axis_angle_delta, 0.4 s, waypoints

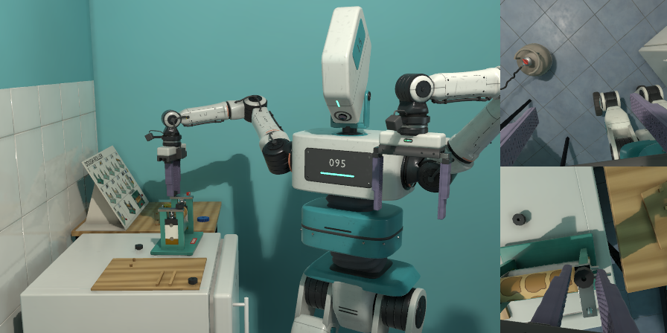R 83 -657 170, 1 0 -100, -98 -21 -1, 34. L 353 263 298, 0 0 -100, 0 -100 0, 128. Base. Camera 1494 613 607, -82 -55 -18, -55 83 -1

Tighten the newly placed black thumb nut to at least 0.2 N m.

right position: 0.0 0.0 0.0; rotation: -0.01 0.00 1.00 51.1
left position: 0.0 0.0 0.0
base: 0.0 0.0 0.0
